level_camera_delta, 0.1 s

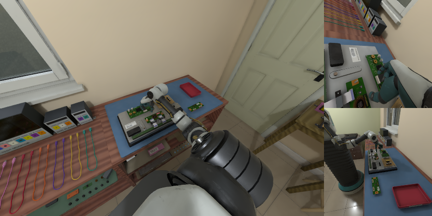R -110 594 550, 0 100 0, -95 0 32, 38, tips 15 11 125, 15 83 126, 6 44 75, -10 40 66, -21 39 60. Base. Head -46 46. Camera 713, 0 72 69, 100 0 0

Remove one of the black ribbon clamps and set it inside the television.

R510500484500480500501t500499500i500500500m500500500r500500500l500500500
